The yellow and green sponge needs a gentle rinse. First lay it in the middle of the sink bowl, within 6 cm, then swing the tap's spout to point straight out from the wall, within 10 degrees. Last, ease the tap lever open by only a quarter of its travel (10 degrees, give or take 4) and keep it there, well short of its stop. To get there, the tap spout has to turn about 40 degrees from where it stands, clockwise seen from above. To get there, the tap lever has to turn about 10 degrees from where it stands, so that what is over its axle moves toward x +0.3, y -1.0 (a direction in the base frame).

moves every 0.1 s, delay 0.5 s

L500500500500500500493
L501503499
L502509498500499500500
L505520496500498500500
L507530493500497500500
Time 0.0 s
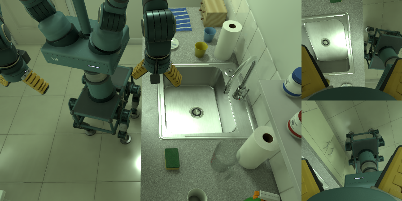C555 R411637359500600500403500524087e381581438 L511632361500600500403500524087e496573444

L509540491500496500500
L511547490500495500500
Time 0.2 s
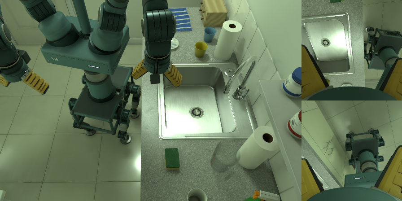C555 R411637359500600500403500524087e381581438 L511632361500600500403500524087e496573444

L512549490500495500500
L512549489499495500500
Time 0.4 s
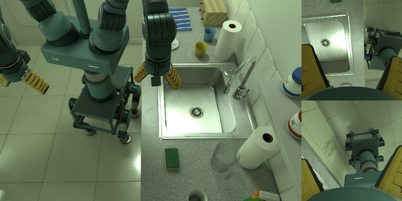C555 R411637359500600500403500524087e381581438 L512634361500600500403500523080e496573443

L512549489499495500500
L512550489500495500500
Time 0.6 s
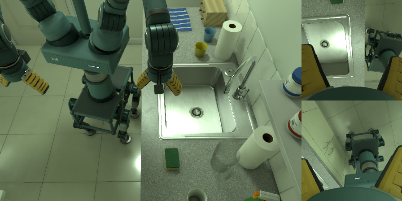C555 R411637359500600500403500524087e381581438 L514642359500600500402500521080e497574441

L511550489500495500500
L511550489500495500500
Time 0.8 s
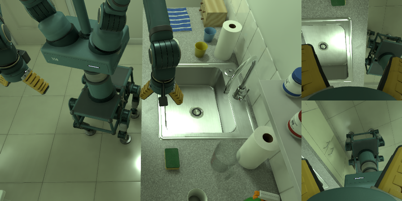C555 R411637359500600500403500524087e381581438 L516653357500600500401500517080e498577436

L512549489499495499500
L512548489499495499500
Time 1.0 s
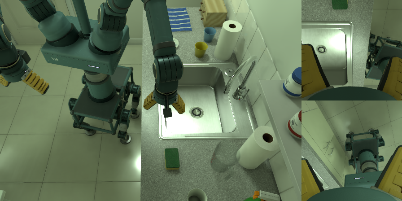C555 R411637359500600500403500524087e381581438 L519664354500600500401500513080e499580431

L511546491500495500500
L509541491500496500500
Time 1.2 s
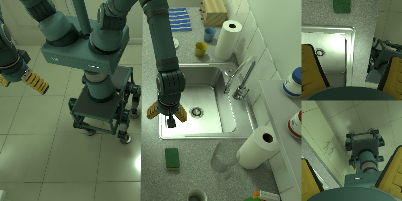C555 R411637359500600500403500524087e381581438 L522675352500600500400500509080e501584425

L507531493499497500500
L504520496499498500500
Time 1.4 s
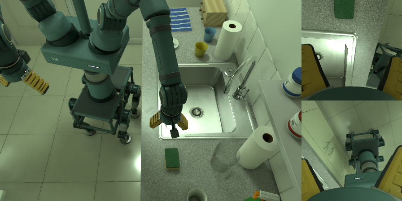C555 R411637359500600500403500524087e381581438 L524686349500600501400500505080e502590418

L503510498
hold
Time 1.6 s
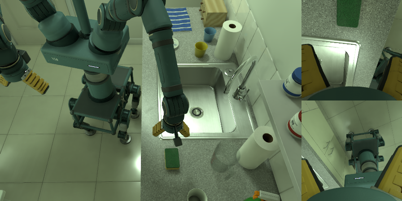C555 R411637359500600500403500524087e381581438 L527697347500600500400500502080e504596413

hold
hold
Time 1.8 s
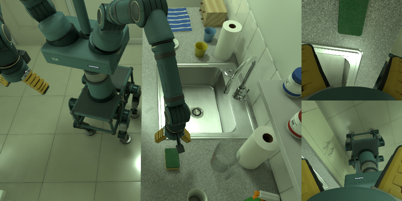C555 R411637359500600500403500524087e381581438 L529705345500600501400500499080e506603408

L499500500
hold
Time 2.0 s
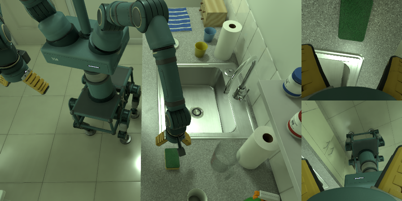C555 R411637359500600500403500524087e381581438 L530709345500600500400500497080e506606406

hold
hold
L500504497
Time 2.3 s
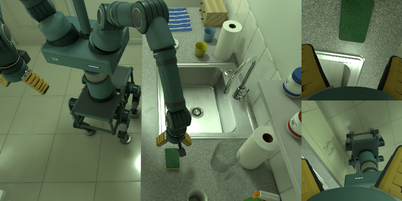C555 R411637359500600500403500524087e381581438 L530709344500600500400500497080e507607405

L500509493
L500517488
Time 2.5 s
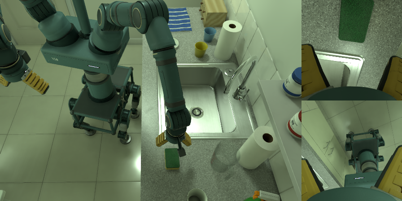C555 R411637359500600500403500524087e381581438 L530709344500600500400500497080e507607405

L500524484
L500528484
L500528488
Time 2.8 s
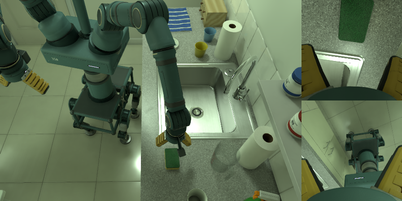C555 R411637359500600500403500524087e381581438 L530709344500600500400500497080e507607405

L500527493
L501524496
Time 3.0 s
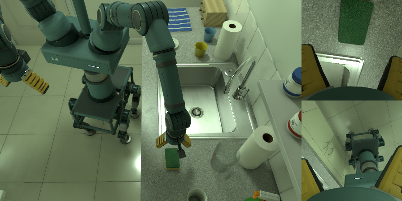C555 R411637359500600500403500524087e381581438 L530711343500600500400500497080e507609404

L501519498
L500511500500500500462
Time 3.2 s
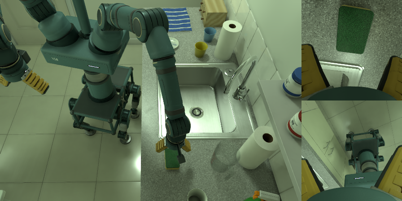C555 R411637359500600500403500524087e381581438 L530716340500600500400500497080e507614401

L500505500
L500503500
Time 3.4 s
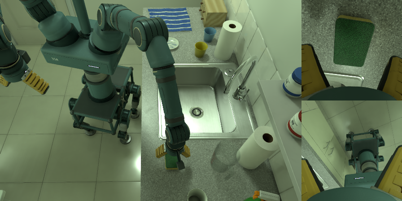C555 R411637359500600500403500524087e381581438 L530723337500600500400500497080e507620398

hold
hold
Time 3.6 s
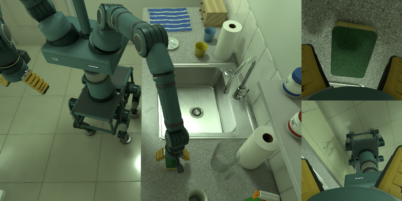C555 R411637359500600500403500524087e381581438 L530728336500600500400500497080e507625396

hold
hold
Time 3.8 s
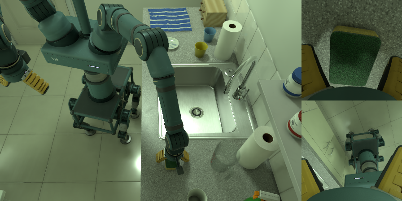C555 R411637359500600500403500524087e381581438 L530731336500600500400500497080e507626395

hold
hold
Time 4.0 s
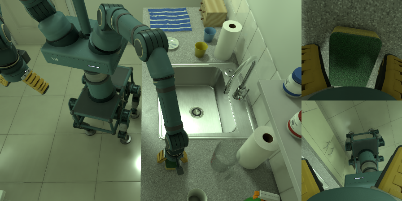C555 R411637359500600500403500524087e381581438 L530731336500600500400500497062e507627395

hold
hold
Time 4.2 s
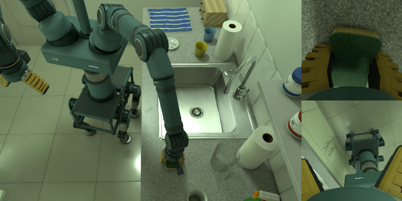C555 R411637359500600500403500524087e381581438 L530731336500600500400500497046e507627395

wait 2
L501496500
L501490501
L501480503500497500500
L502473506500494500500
L504470509500492500500
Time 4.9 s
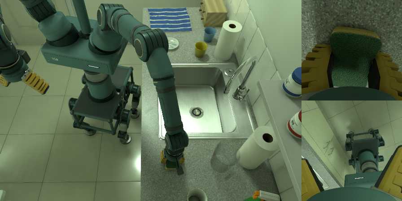C555 R411637359500600500403500524087e381581438 L530731336500600500400500497045e507627395

L505473510500490500500
L503480508500491500500
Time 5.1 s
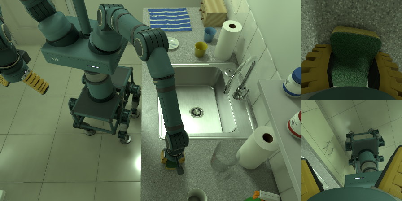C555 R411637359500600500403500524087e381581438 L530730336500600500400500497045e507627395

L502488505500494500500
L501495502
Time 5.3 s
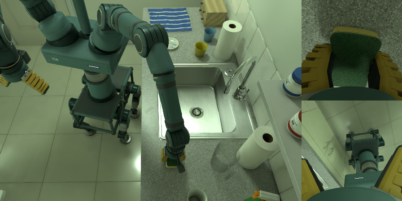C555 R411637359500600500403500524087e381581438 L530725337500600500400500494045e507623396

hold
L500500500
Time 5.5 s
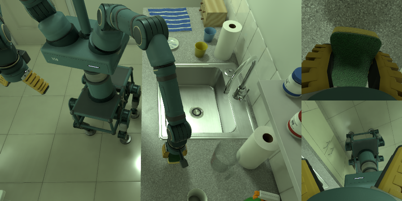C555 R411637359500600500403500524087e381581438 L531718339500600500401500488045e507618399

hold
L501500501
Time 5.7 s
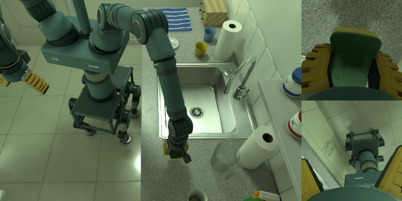C555 R411637359500600500403500524087e381581438 L532715340500600500402500481045e506613401

L503500506500497500500
L506500512500494500500
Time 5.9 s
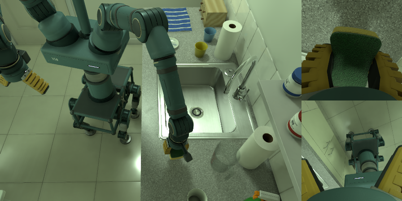C555 R411637359500600500403500524087e381581438 L532714341500600500402500480045e506612402

L510500524500490500500
L515501535500486500500
L519502542500483500500
L520502544500482500500
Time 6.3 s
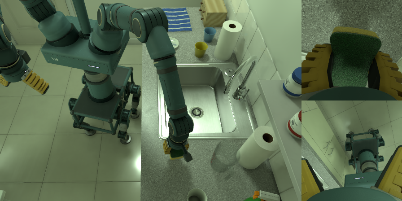C555 R411637359500600500403500524087e381581438 L532714341500600500402500480045e506612402

L520501545500481500500
L521501546501481500500
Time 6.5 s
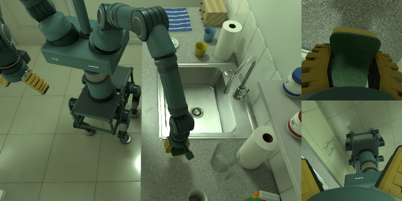C555 R411637359500600500403500524087e381581438 L533714343500600500403500476045e507611403

L520501544501481500500
L520501544500481500500
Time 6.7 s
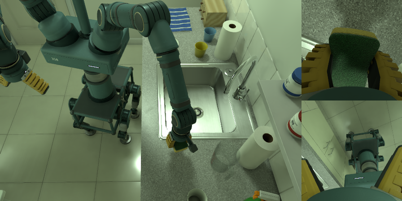C555 R411637359500600500403500524087e381581438 L536714351500600500406500466045e508608406

L520502545500482500500
L520502545500482500500
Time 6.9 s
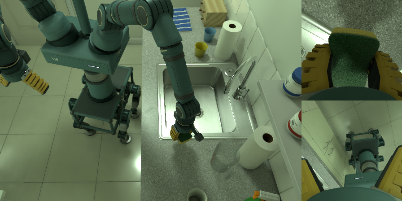C555 R411637359500600500403500524087e381581438 L541715360500600499411500454045e510604410

L520503544500481500500
L518505540500481500500
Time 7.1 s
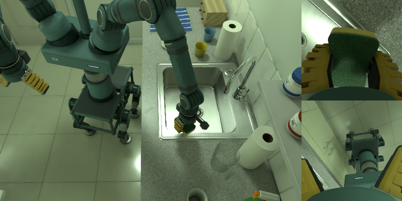C555 R411637359500600500403500524087e381581438 L545715371500600500419500441045e512601414

L517509537500481500500
L515513533501482501500
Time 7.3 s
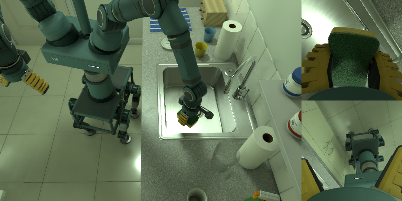C555 R411637359500600500403500524087e381581438 L550715380500600500429500430045e514599418

L513518530501482500500
L512522526500481500500
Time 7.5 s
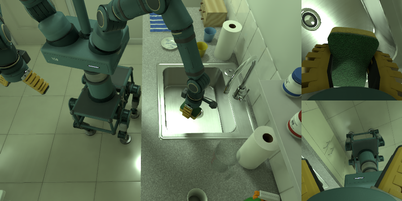C555 R411637359500600500403500524087e381581438 L554716390500600500439500421045e517598422

L510526523500481500500
L509530519500481500500
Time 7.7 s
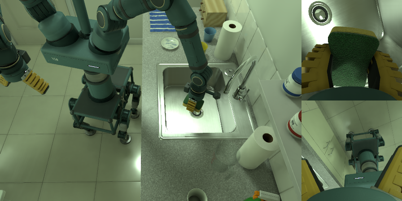C555 R411637359500600500403500524087e381581438 L558717399500600500452500412045e519597425

L506534514500481500500
L504537510500482500500
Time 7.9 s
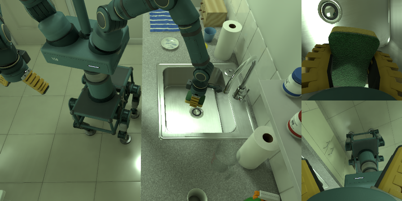C555 R411637359500600500403500524087e381581438 L562719407500600500464500407045e522599427

L503542507500482499500
L502546503500481499500
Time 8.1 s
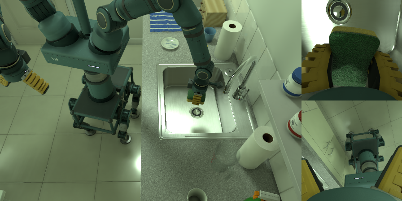C555 R411637359500600500403500524087e381581438 L564724413500600500478500402045e525602428

L500547501500482500500
L500545500500485500500
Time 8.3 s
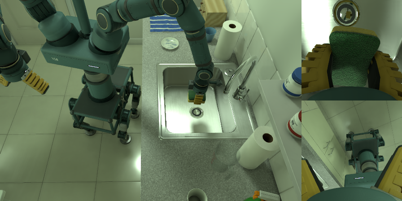C555 R411637359500600500403500524087e381581438 L566731417500600500493500400045e529607428

L500538500499491499500
L500530500
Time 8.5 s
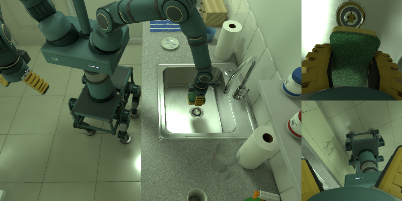C555 R411637359500600500403500524087e381581438 L567739419499600500506500400045e533613427

L500520500
L500513500500500500524
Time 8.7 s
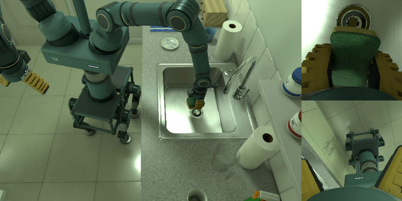C555 R411637359500600500403500524087e381581438 L568749420500600500521500402045e536622426

L500507500
L500503500
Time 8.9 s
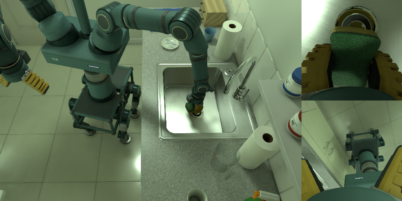C555 R411637359500600500403500524087e381581438 L568759420500600500533501405045e539631424

hold
hold
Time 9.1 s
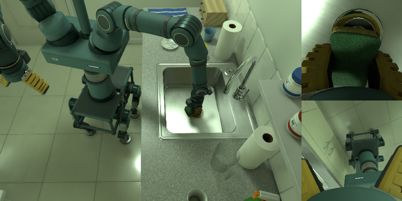C555 R411637359500600500403500524087e381581438 L568766420500600500535500406045e541637425

hold
hold
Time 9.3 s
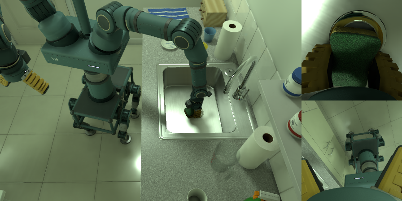C555 R411637359500600500403500524087e381581438 L568770420500600500535500407046e541640425

hold
L500494500
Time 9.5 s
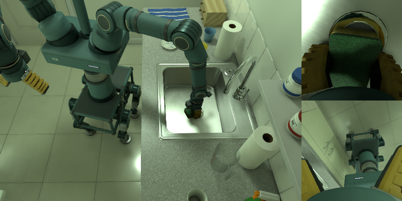C555 R411637359500600500403500524087e381581438 L568770420500600500536500407063e541641425

L500486500
L500474500501499499500
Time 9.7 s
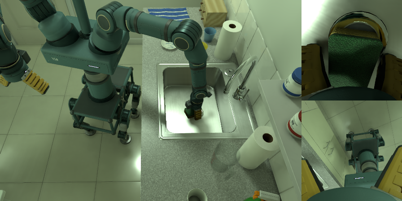C555 R411637359500600500403500524087e381581438 L568770420500600500536500407070e541641425

L500462499502498497500
L500453497503497495500
